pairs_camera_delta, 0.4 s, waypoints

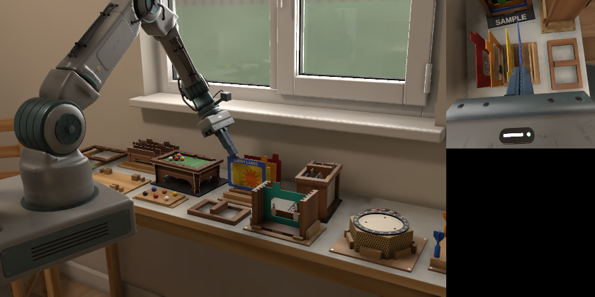R 28 8 1452, 50 86 -6, -55 26 -79, 1. Base. Camera 578, -3 -96 -29

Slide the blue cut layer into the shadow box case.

position x=+6 y=-80 z=-57 rotation rx=-0.1 ry=+0.1 rz=-0.5 grip=-1 | base forward=+0 left=+0 turn_left=+0.0
